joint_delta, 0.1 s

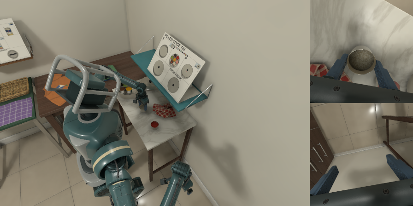R joints 89 102 -87 135 86 -83 33, 302 -388 204, 17 0 -99, 0 100 0, 110. L joints 71 59 -92 107 75 -75 61, 419 272 54, 0 -1 -100, -19 98 -1, 61. Torso joints 427. Base. Camera 46 -544 1084, 34 58 -74, 86 -50 1

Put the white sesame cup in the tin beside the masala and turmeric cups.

R500500500501500500500500 L515564519527526480495494 B500500500
